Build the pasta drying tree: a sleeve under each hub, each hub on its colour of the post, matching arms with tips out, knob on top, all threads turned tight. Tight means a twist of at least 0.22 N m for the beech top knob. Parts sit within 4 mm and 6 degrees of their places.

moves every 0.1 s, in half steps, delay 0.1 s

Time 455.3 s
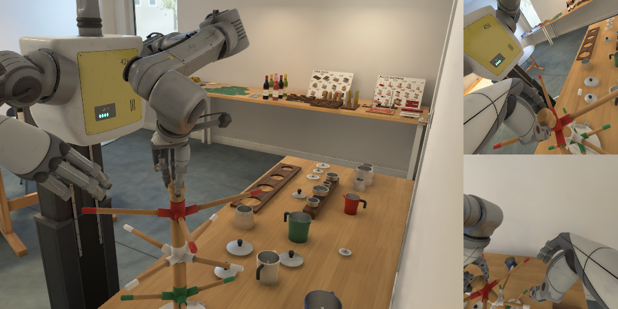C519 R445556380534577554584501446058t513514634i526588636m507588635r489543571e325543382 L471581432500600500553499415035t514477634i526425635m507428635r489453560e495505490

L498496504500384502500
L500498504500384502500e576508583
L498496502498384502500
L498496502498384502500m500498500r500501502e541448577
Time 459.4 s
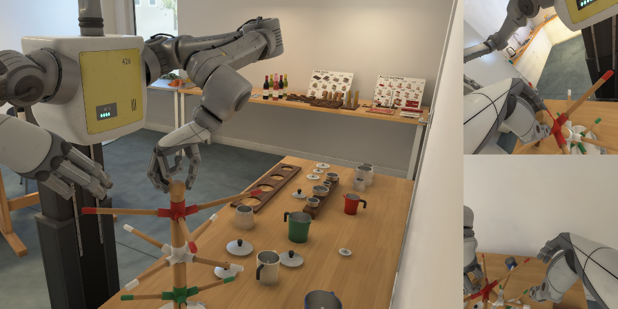C519 R446556380534577554584501446058t513514634i526588636m507588635r489543571e325543382 L471581433500600500598500519029t515474634i525431634m506428635r489453561e518508515

L494498496500560500500t505455481
L494498496500572500500t505455481r500500499
L494498496500576500500t506455481i497517494e454528437
L492498497498576500500t506455481
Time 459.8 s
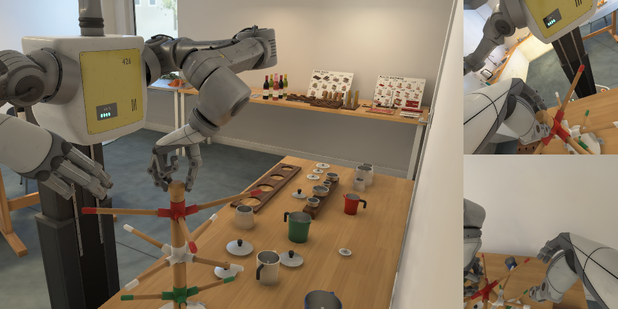C519 R446556380534577554584501446058t513514634i526588636m507588635r489543571e325543382 L472581433500600500597500477028t515474634i526432634m506428635r489453560e514514507

L490498497498578500500t506455480
L490498497500578500500t506455480e444510442
L490498499500578500500t506455480e446506446
L488498499500578500500t506456480e445494452
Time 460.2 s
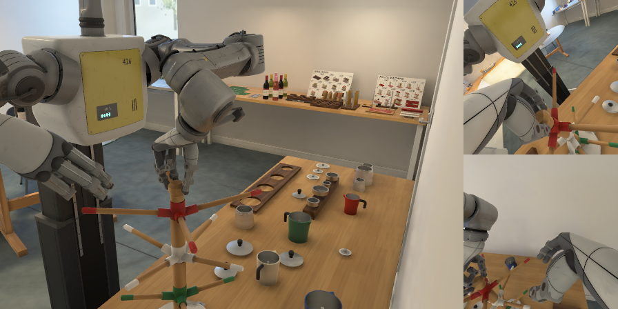C519 R446556380534577554584501446058t513514634i526588636m507588635r489543571e325543382 L473581433500600500571500430028t515473634i527431635m506427635r489453560e505517496

L488498499498578500500t506456480e443468456
L488498501498578500500t505456480e444458462
L486498503500578498500t505456481e444454468
L486498503500572498500t505456480e456466475
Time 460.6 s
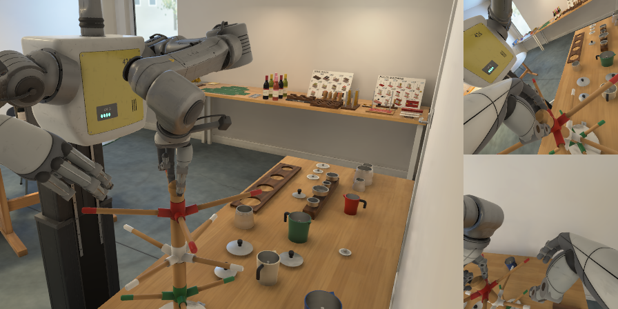C519 R446556380534577554584501446058t513514634i526588636m507588635r489543571e325543382 L473581432499600500525500403028t515473634i527431635m506427635r489453560e496512489

L488498503500560500500t505456480e471482484
L488498505500542502500t505456480e486496493
L487498507498522502500t505456481i496518493
L487498507498508500500t505456481
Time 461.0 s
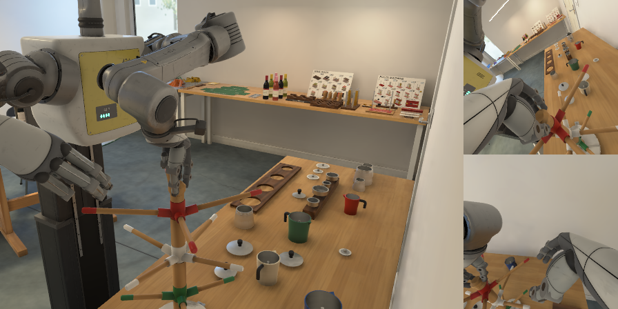C519 R446556380534577554584501446058t513514634i526588636m507588635r489543571e325543382 L473581432500600500489500401028t515473634i527431635m505427635r489453560e491506486

Lt505456481
Lt505456480
Lt503472491i497511496m501514495
L487498507500498502500t500495499i500502499m500503499
L487498507500490502500t500501500i500499500m499500500
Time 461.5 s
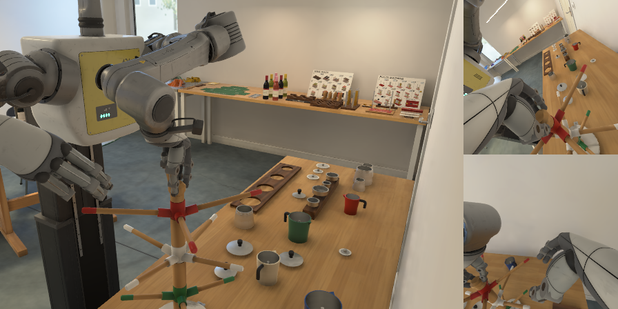C519 R446556380534577554584501446058t513514634i526588636m507588635r489543571e325543382 L473581432501600500488500401028t515473634i527431635m506427635r489453560e490506486

L487498507500474502500m499500500
L490498505500452500500i499500500m500499500
L498498504500428500500t500499500m500498500e512508507
L502498502500416502500t500502499i500498499m500495500
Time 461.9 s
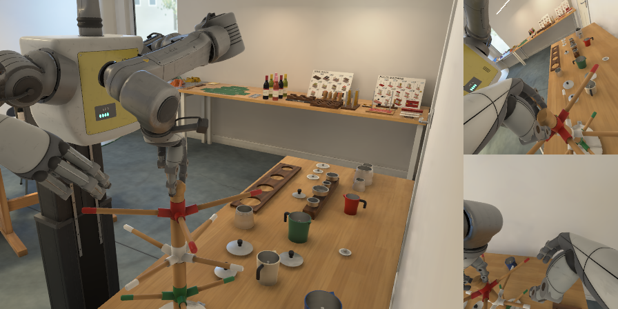C519 R445556380534577554584501446058t513514634i526588636m507588635r489543571e325543382 L471581432500600500506500400034t514477634i527427635m505426635r489453560e491507486

L504498502500426502500t499505499i499493500m501493500r500502504e523502518
L502498504500446502500t500503499i499492500m501495500r500501505
L498498504500472500500t500501501i499495501m501498500r500501507
L496498504t500498501r500501506
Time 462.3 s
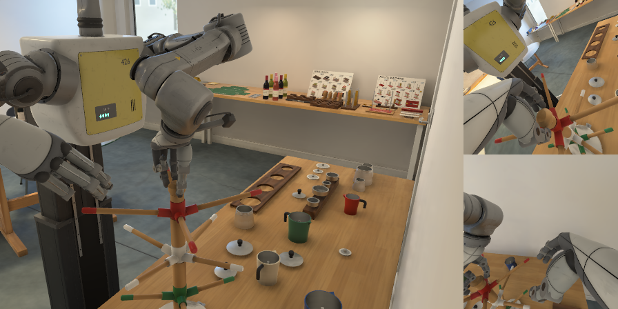C519 R446556380534577554584501446058t513514634i526588636m507588635r489543571e325543382 L471581432500600500554500416044t514480633i526421635m506420635r489455563e496507490

Lm501501500r500501505
Li500501500r500501504
hold
hold
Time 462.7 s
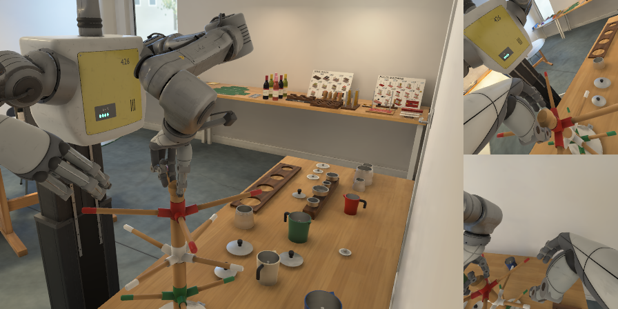C519 R445556380534577554584501446058t513514634i526588636m507588635r489543571e325543382 L471581432500600500557500418043t514479634i526420636m507420635r489456570e497507490

L504498506
L506498506
hold
hold
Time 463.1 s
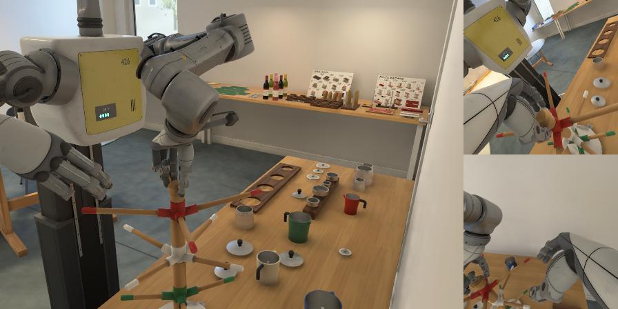C519 R446556380534577554584501446058t513514634i526588636m507588635r489543571e325543382 L472581432500600500557500418042t514479634i526420635m507420635r489456571e497507491

hold
Lt501496500i500503500m500503500
Lt501494500i500505500m500505500
Li500505500m500505500
Lt500500499i500505500m500505500
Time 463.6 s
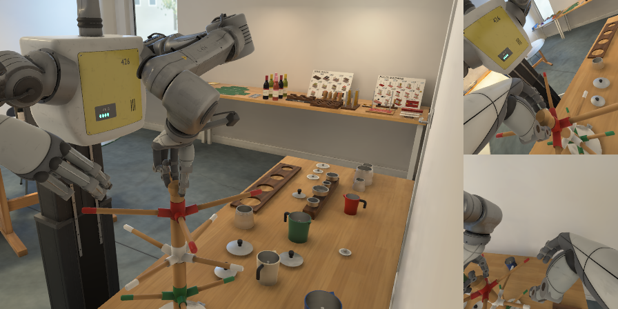C519 R445556380534577554584501446058t513514634i526588636m507588635r489543571e325543382 L472581432500600500557500418036t514476635i526424635m507424635r489456571e497507491

Li500505500m500505500
Li500505500m500501500
Lt501493499i499503499m500503498
Lt502475495i498510497m499511496r500500498
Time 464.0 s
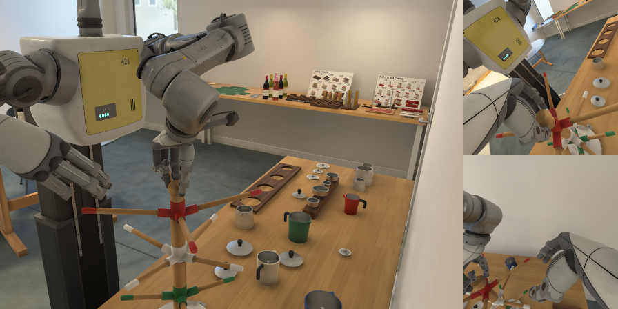C519 R445556380534577554584501446058t513514634i526588636m507588635r489543571e325543382 L472581433500600500557500418034t514478634i526429636m507427636r489456571e497507491

Lt503466490i498514495m499515494r500500497
Lt503468490i498515495r500500497
L500498506498506500500t503468490i498516495m500516494r500500497
L500498506498520500500t503468490r500500497
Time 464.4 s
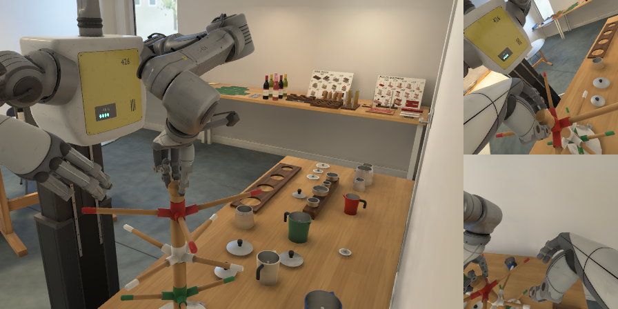C519 R446556380534577554584501446058t513514634i526588636m507588635r489543571e325543382 L472581432500600500557500418030t514474634i526429635m506428635r489456568e497507491

L500498506500538500500t503468490r500500497e475504480
L500500504500554500500t504464487i497518494m499518493r500499497
L500500504500562498500t503465488i497516495m499516494r500499497
L500498506500566498500t504462485i497518494m499518492r500499497e475502482
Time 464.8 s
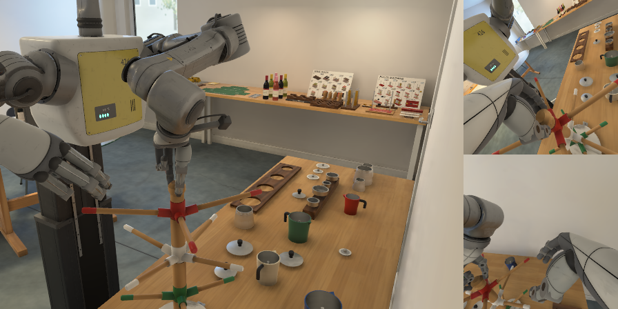C519 R445556380534577554584501446058t513514634i526588636m507588635r489543571e325543382 L472581432499600500530500405030t514475634i526429635m507428635r489456564e494507488

L500498506500560500500t505458483i496520493m499520491r500499497
L500500506500550500500t505456481i496521492m499521490
L500498506500534500500t505456481r500499498e487498491
Lt505456481i497522492r500499499
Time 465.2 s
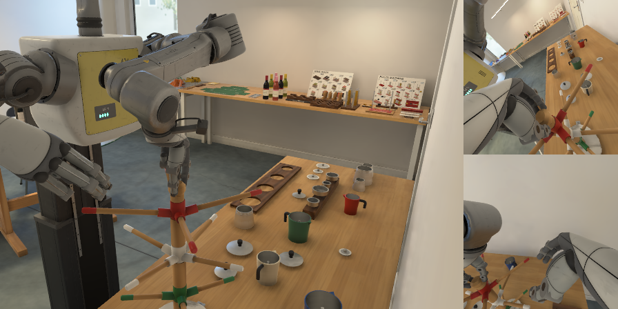C519 R445556380534577554584501446058t513514634i526588636m507588635r489543571e325543382 L472581432499600500491500400029t514474634i525429635m506429635r489454561e492507486

Lt505456481
Lt505456481
Lt504456481
Lt502474492i498512496m500512495
Lt500498500i500501500m500501500
L498498506500488500500t500501500i500499500m500499500
L498500506500470500500
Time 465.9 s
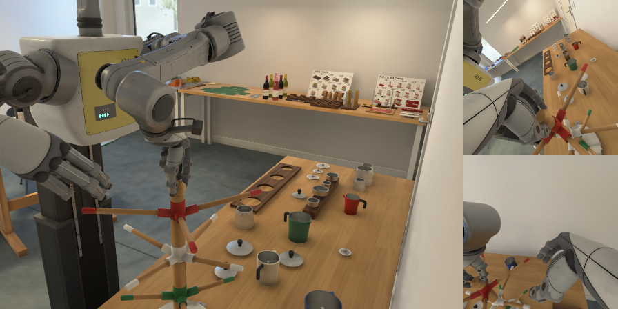C519 R445556380534577554584501446058t513514634i526588636m507588635r489543571e325543382 L472581432499600500487500401031t514476634i526429635m506428635r489454560e491506486

L498500504500448500500i500499500m500499500
L500500504500424500500t500499500i500499500m500499500e512508505
L500498504500416500500t500503499i500495500m500496500
L500496504500428500500t499504499i500492500m500493500r500502505
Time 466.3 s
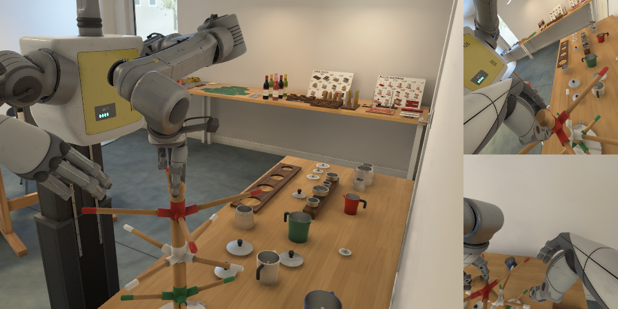C519 R445556380534577554584501446058t513514634i526588636m507588635r489543571e325543382 L472581433500600500522500402035t514478634i526427635m506427635r489454560e493507487

L498496504500450502500t500502500i500494500e517504513
L498498504500474502500t500499500r500501506
L498498504r500501506
Lt500498500r500501506
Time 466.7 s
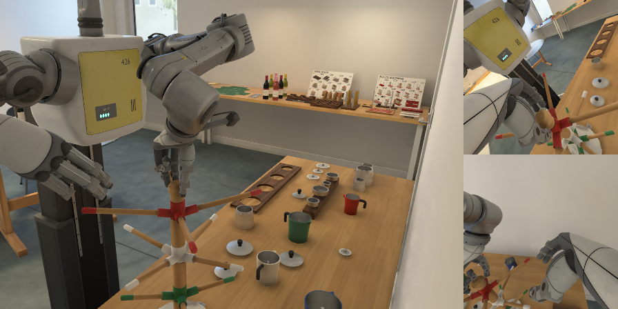C519 R446556380534577554584501446058t513514634i526588636m507588635r489543571e325543382 L472581433499600500557500418044t514480634i526420635m506420635r489456565e497507491

hold
hold
Li500502500m500501500
Lt501496500i500505500m500505500
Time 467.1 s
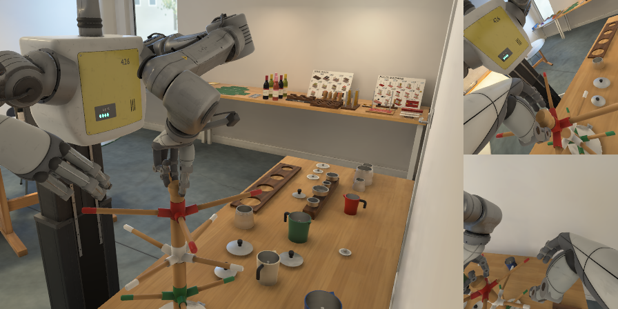C519 R445556380534577554584501446058t513514634i526588636m507588635r489543571e325543382 L472581432499600500557501418042t514478634i526420635m506420635r489457571e497507491

Li500505500
Lt500500501i500505500m500505500
Lt500501500i500505500m500505500
Lt500501500i500505500m500505500
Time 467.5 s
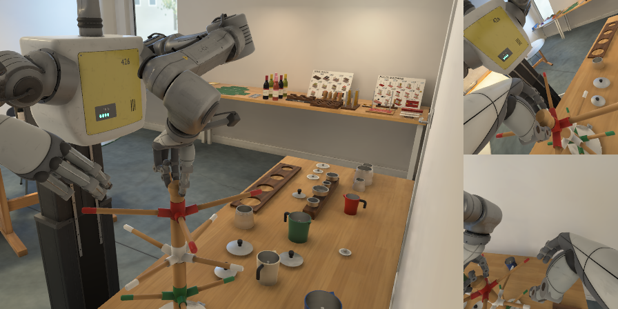C519 R445556380534577554584501446058t513514634i526588636m507588635r489543571e325543382 L472581432499600500557501418036t514478634i526427635m506426635r489457571e497507491

Li500505500m500502500
Lt501484497i499507498m500506497r500500499
Lt503467490i498513495m500514494r500500497
Lt504462487i497516494m500516493
L498498504500502498500t503468490i497514495m500514494r500500497
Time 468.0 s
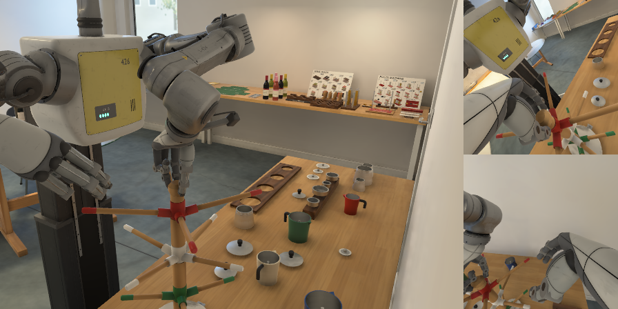C519 R445556380534577554584501446058t513514634i526588636m507588635r489543571e325543382 L472581433499600500557501418031t514476634i526430635m507428635r489456570e497507491

L498498504498514498500t503468490i497516495m499516494r500500497
L500498504498528500500t503468490r500500497
L500498504500544500500t503467489r500499497e475504482
L500498504500558500500t503466488i498517494m500516493r500499497
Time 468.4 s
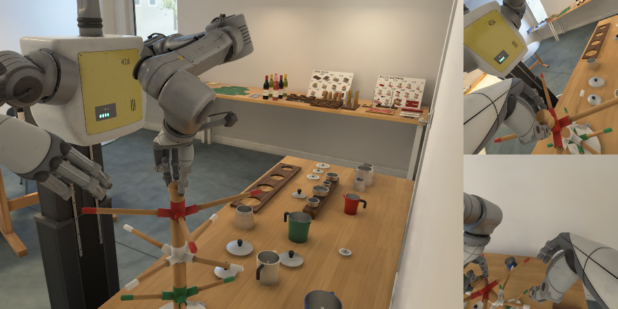C519 R445556380534577554584501446058t513514634i526588636m507588635r489543571e325543382 L472581432500600500548500413030t514475634i526430635m506429635r489456566e496507490

L500498504500564500500t503465488m500517493r500499497e471500480
L500498506500564500500t504463486i497518493m500518492r500499497
L500498506498556498500t504459484i496520493m499520491
L500498506498544498500t505456482i496521492m499521490r500499498
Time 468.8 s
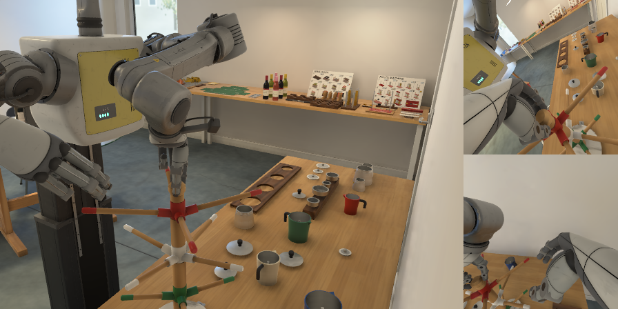C519 R445556380534577554584501446058t513514634i526588636m507588635r489543571e325543382 L472581432499600500508500400030t514475634i526430635m507429635r489455562e492507487

L498498506500524500500t505456482r500499499
Lt505456482m499520491
L498498506500502500500t505456482
Lt505456482
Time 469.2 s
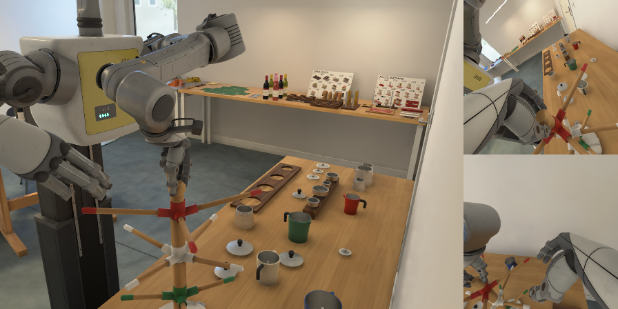C519 R446556380534577554584501446058t513514634i526588636m507588635r489543571e325543382 L472581432499600500487500401029t514475634i525430635m507429635r489454560e492507486

L498498506t504456482
L498498506500498500500t503464487i498517494m500516493
L498498506500496500500t501486497i499507498m500507498
L498498506500492500500t500501500i500499500m499500500e490498493
L498498506500478500500m500499500
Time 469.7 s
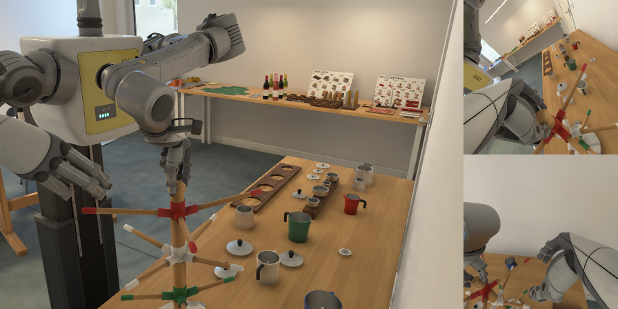C519 R445556380534577554584501446058t513514634i526588636m507588635r489543571e325543382 L472581432500600500487500401030t514476634i526430635m507429635r489454560e492507486

L498498504500460500500m500499500
L498498504500436500500t500499500i500499500m500499500
L500498504500418500500t500501500i500497500m500497500e517506511
L500498504500420500500t499504499i499493500m500494500r500501503
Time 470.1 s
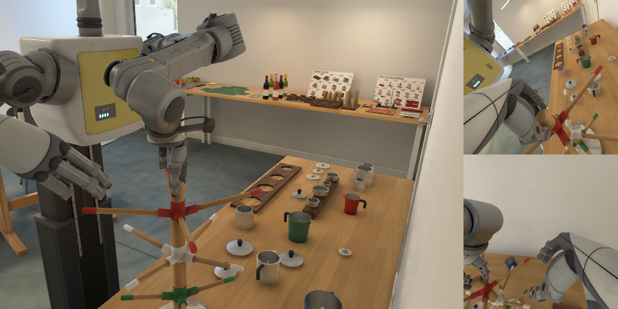C519 R445556380534577554584501446058t513514634i526588636m507588635r489543571e325543382 L472581433500600500514500401034t514478634i526428635m506427635r489454560e493507487

L500498504500436502500t500503499i500493500m500494500r500501506
L498498504500462502500t500501500r500501506
Lt500498500r500501506
Lr500501505
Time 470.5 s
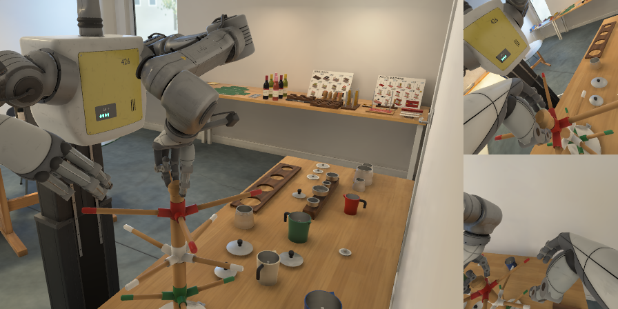C519 R446556380534577554584501446058t513514634i526588636m507588635r489543571e325543382 L472581433500600500556500417044t513481633i525421635m506421635r489455566e498507491

Lt500498500r500501504
hold
hold
Lt500498500i500503500m501503500
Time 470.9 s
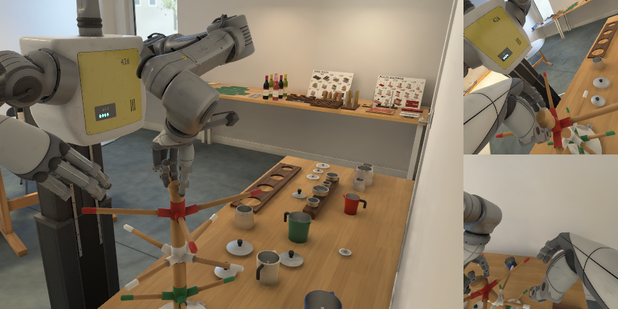C519 R445556380534577554584501446058t513514634i526588636m507588635r489543571e325543382 L472581432500600500557500418042t514479634i526420635m506421635r489456571e498508491

Lt501496500i500505500m501505500
Lm500505500
Lt500501500i500505500m500505500
Li500505500m500505500
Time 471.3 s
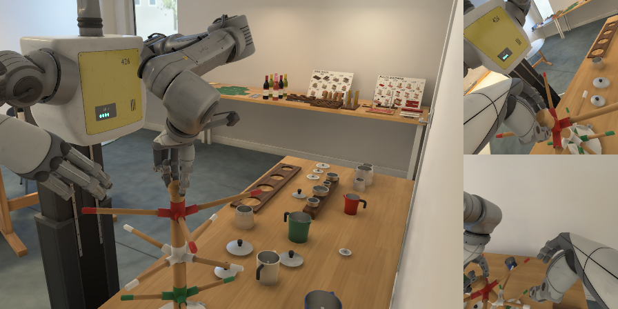C519 R446556380534577554584501446058t513514634i526588636m507588635r489543571e325543382 L472581432499600500557500418036t514477634i526425635m507425635r489456571e498508491

Li500505500m500505500
Li500505500m500499500
Lt501486497i499506498m499507497r500500499
Lt503469492i498513496m499514494r500500497
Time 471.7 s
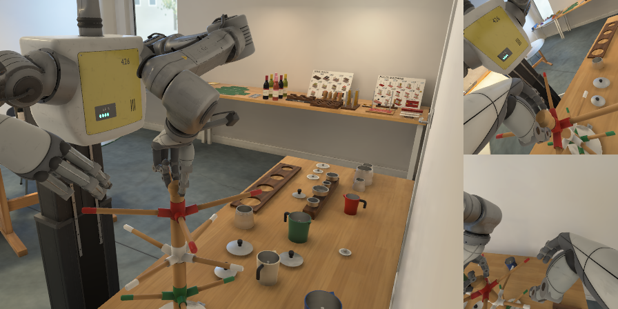C519 R445556380534577554584501446058t513514634i526588636m507588635r489543571e325543382 L472581433499600500556500417034t514479634i526429636m507428636r489456571e498508491

Lt504464489i497516494m499517493
L500498504500506500500t502470491i498515495m500515494r500500497e489498491
L500498506500520500500t503469490i498517494m500517493r500500497
L500498504498536500500t503468489r500500497
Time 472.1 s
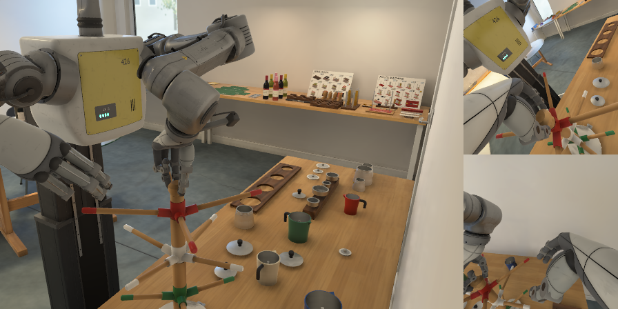C519 R446556380534577554584501446058t513514634i526588636m507588635r489543571e325543382 L472581432499600500555500417030t514475634i525430635m506429635r489456568e497507491

L500498504498552500500t503463487i497519493m499519492r500500497e473506478
L500498506500562498500t503463486r500499497
L500498506500566498500t504461485i496520493m499521491r500499497
L500498504500562498500t504458483i496521492m499521490r500499497e479502485
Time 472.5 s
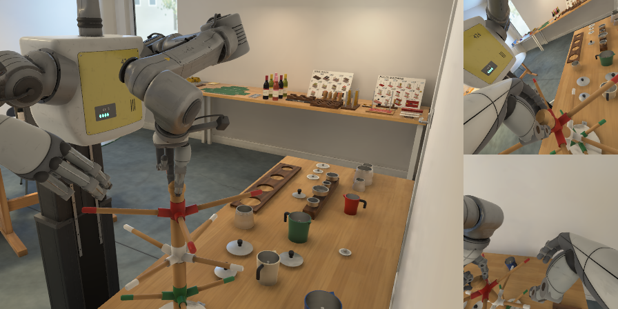C519 R445556380534577554584501446058t513514634i526588636m507588635r489543571e325543382 L472581433499600500525500403029t514475634i526431635m506430635r489456564e494507488

L500498506500552500500t504458483r500499498
L500498506500536500500t504458483i497522492r500499498
L498498506500518500500t504458483r500498499
Lt504458483r500499499
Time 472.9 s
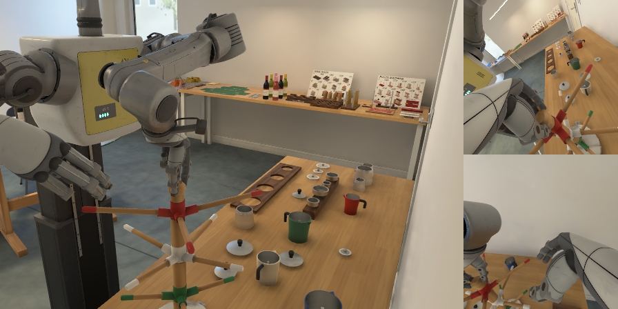C519 R445556380534577554584501446058t513514634i526588636m507588635r489543571e325543382 L473581432499600500490500400029t514475634i525430635m504430635r489454561e492507486

L496498506500504500500t503458483
Lt503458483
L498498506500502500500t501475493i498513496m501512495
L498498506500500500500t500498500i500501500m500501500
L498498506500490500500t500501500i500499500m500499500e494500498
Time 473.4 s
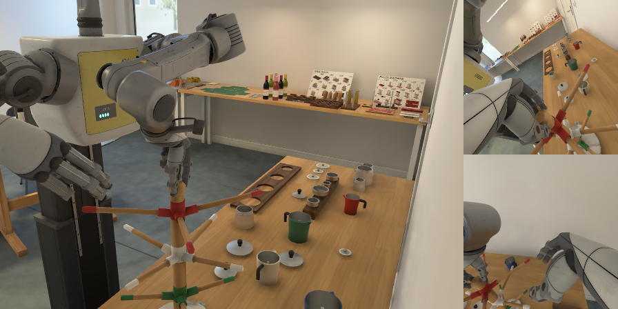C519 R445556380534577554584501446058t513514634i526588636m507588635r489543571e325543382 L473581432500600500489500401029t514475634i525430635m504430635r489453560e492507486

L498500506500474500500e494502496
L498500504500450500500t500499500i500499500m500499500
L498498504500426500500t500499500i500499500m500499500
L500498504500418500500t500503499i500496500m500495500e521508513
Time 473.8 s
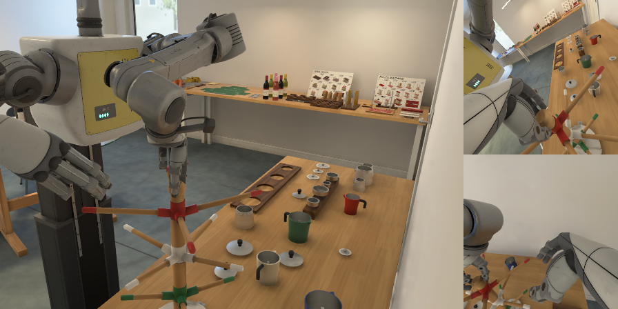C519 R445556380534577554584501446058t513514634i526588636m507588635r489543571e325543382 L472581433500600500514500401034t514478634i526428636m504428635r489453560e492507487

L500498504500428502500t499504499i500492500m501493500r500502505
L500496504500448502500t500502500i500493500m502494500
Lt500499500r500501507e506500504
Lm502498500r500501506
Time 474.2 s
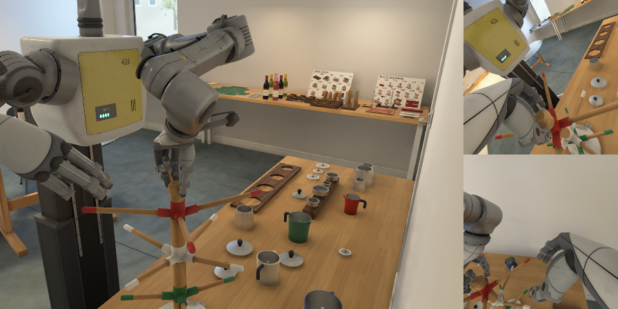C519 R446556380534577554584501446058t513514634i526588636m507588635r489543571e325543382 L472581433500600500556500417044t513481634i526420635m505421635r489455564e497508491

L496498504500500500500t500498500m501499500r500501505
Lr500501503
L500500504
Lt500498500i500503500m500503500r500500501
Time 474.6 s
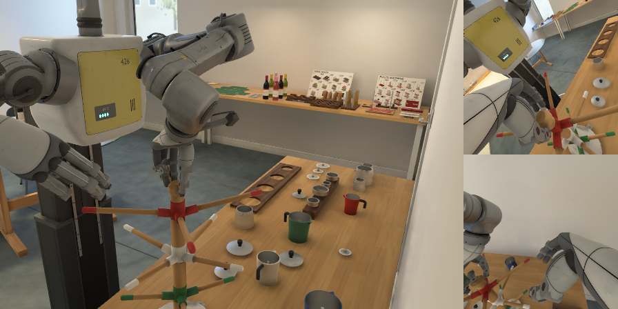C519 R445556380534577554584501446058t513514634i526588636m507588635r489543571e325543382 L472581433500600500557501418043t514479634i526420635m506420635r489457570e497507491

Lt501496500i500505500m500505500
Li500505500
Lt500501500i500505500m500505500
Li500505500m500505500
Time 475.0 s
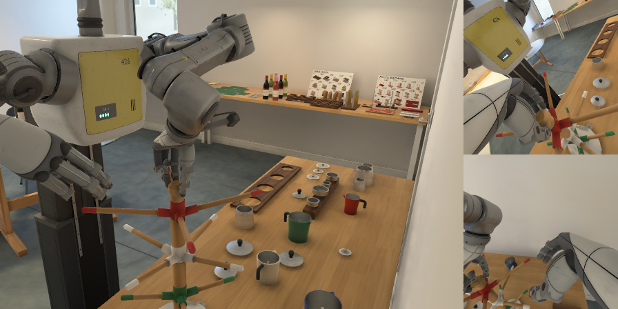C519 R446556380534577554584501446058t513514634i526588636m507588635r489543571e325543382 L472581433499600500557501418036t514477634i525425635m506425635r489456571e497507491

Li500505500m500505500
Li500505500m501500500
Lt500494500i500503499m500503499
L500498502t502476495i499510497m500511496r500500498
Lt503467490i498515494m499516493r500500497
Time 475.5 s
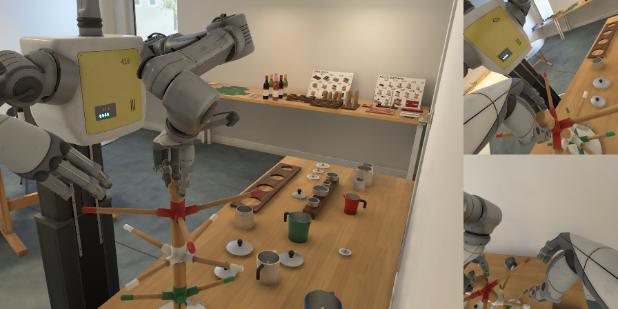C519 R445556380534577554584501446058t513514634i526588636m507588635r489543571e325543382 L472581433499600500556501417034t514479634i526430636m507428636r489456571e497507491

L500498504498506500500t503469491m499516493r500500497
L500498504498520500500t503469491i497517495m499518493r500500497
L500496504500536500500t503467489i497518494m499519492r500500497
L498498504500552500500t504463486i497519493m500521491r500500497e470504476
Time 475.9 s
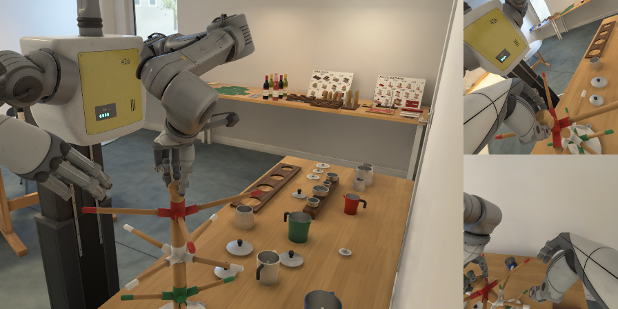C519 R446556380534577554584501446058t513514634i526588636m507588635r489543571e325543382 L472581433499600500552500414030t514475634i526431635m506429635r489456568e497507490

L498498504500564498500t504459483i497521492m500522490r500499497
L500498504498568498500t505457483i496522492r500499497
L500498506498562500500t505457482r500499497e481500485
L500498506500552500500t504458483i496523491r500499497
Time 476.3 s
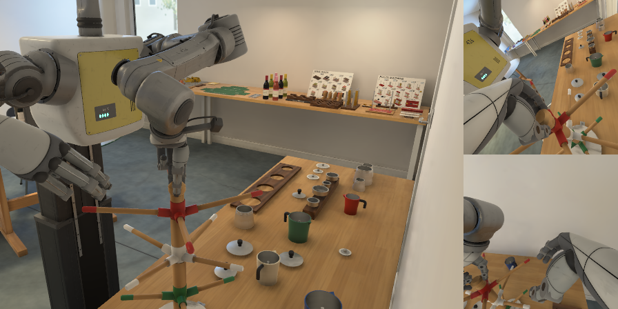C519 R445556379534577554584501446058t513514634i526588636m507588635r489543571e325543382 L472581432500600500514500401028t514475634i527430635m505430635r489455564e493508487

L500498506500538498500t504458482
Lt504457482i496523491r500499499
L497498508500510500500t504458483r500499499
Lt504458483
